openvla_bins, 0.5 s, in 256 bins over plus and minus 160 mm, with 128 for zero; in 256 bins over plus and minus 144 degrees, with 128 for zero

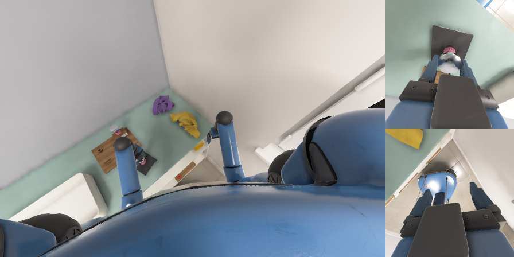R 147 66 805, 0 50 87, 97 -21 12, 94. L -325 186 804, -1 50 87, -49 75 -44, 54. Base. Camera 889, 0 -50 -87

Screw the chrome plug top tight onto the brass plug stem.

128 128 128 128 128 128 255 128 128 128 128 140 150 184 128 128 128
